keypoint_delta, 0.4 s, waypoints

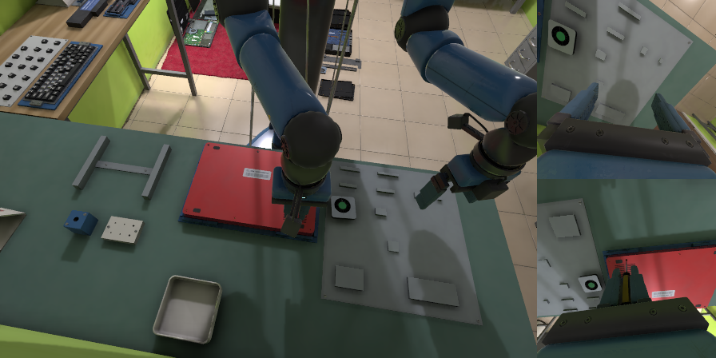R 62 515 236, 0 100 0, -100 0 7, 18. L 367 498 260, 0 100 0, 99 0 14, 94. Base. Camera 633, 1 86 52, 100 -2 0

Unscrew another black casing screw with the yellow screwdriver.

R401501502479499491522499510 L499500500501500500501500500 B500500500
